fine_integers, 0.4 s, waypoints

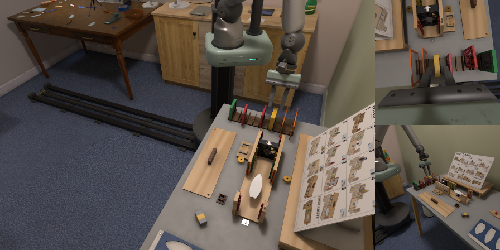R 514 134 95, 37 -16 -91, -41 -91 0, 29. Base. Camera 1229 -146 671, -73 -6 -68, -2 100 -6
51373,13369,9452,29278,-6294,6223,2929,0,0,0

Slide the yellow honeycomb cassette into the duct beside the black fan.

52806,12837,6150,29202,-6232,6247,2929,-7,-20,0
